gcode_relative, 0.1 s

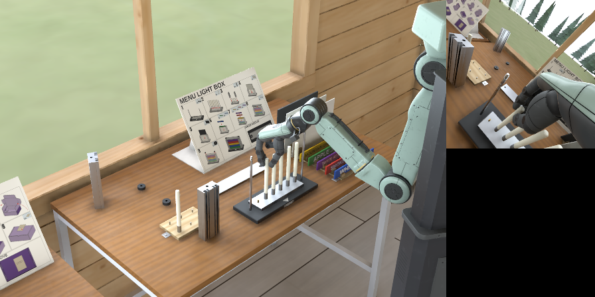R 409 371 183, 3 8 -100, 69 72 8, 6, tips 19 42 148, 31 69 151, 8 66 148, -14 51 67. Base. Camera -1341 904 1344, 84 -18 -52, -21 -98 -1

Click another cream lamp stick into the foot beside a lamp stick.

G91 G1 X-0.1 Y-0.2 Z1.6 A0.0 B0.0 C0.0 S15.9
M100 (thumb) -0.1 4.3 0.0
M100 (index) -1.0 -4.3 -1.0
M100 (middle) 0.0 -2.8 0.2
M100 (ring) 0.0 -1.0 3.0
